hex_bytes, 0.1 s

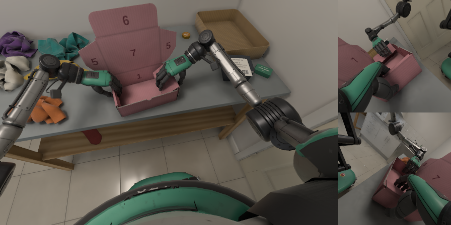R 15 458 402, -21 97 -8, -90 -23 -37, 70, tips 15 7 125, 21 93 125, 4 92 125, -13 89 121, -27 87 109. L -216 470 355, 26 97 3, -95 26 -20, 3, tips 14 -39 122, 18 -58 124, 5 -57 123, -12 -55 120, -27 -59 108. Base. Camera 1286, 2 86 51, 100 -2 0

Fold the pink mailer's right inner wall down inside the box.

8057E680B8008008006B5800800800800800800800800800800800800800800800800800800800800800FFF800800800800800800800800800800800800800800800800800800
